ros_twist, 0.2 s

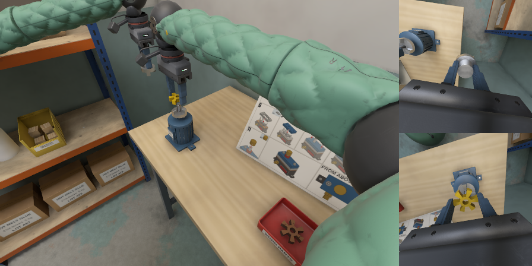R 579 416 194, 0 -1 -100, -11 99 -1, 54. L 559 620 236, 0 0 -100, 0 100 0, 33. Camera 378 -70 520, 36 63 -68, 86 -51 -2

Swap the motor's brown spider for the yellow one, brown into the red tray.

right_twist: {linear: {x: 0.000, y: 0.006, z: -0.026}, angular: {x: 0.03, y: -0.01, z: 0.01}}
right_gripper: {position: 0.048}
left_twist: {linear: {x: 0.001, y: -0.004, z: 0.002}, angular: {x: 0.00, y: 0.00, z: 0.00}}
left_gripper: {position: 0.000}
